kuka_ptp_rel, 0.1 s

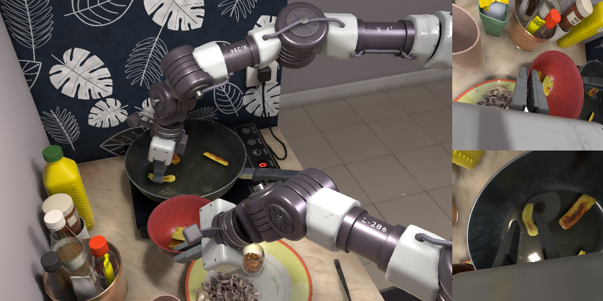R joints 97 20 -125 36 -64 21 136, 718 -340 80, 22 -8 -97, -38 -93 -1, 31. L joints 88 8 -96 73 -44 -28 141, 723 -76 122, 66 -32 -68, -17 -95 27, 6. Torso joints 695. Camera 749 381 761, -20 -73 -65, -96 27 -1

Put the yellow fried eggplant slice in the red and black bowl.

R: PTP_REL {A1 -0.39, A2 -0.13, A3 -0.15, A4 -0.56, A5 0.29, A6 0.20, A7 -0.18}
L: GRIP(0.2)
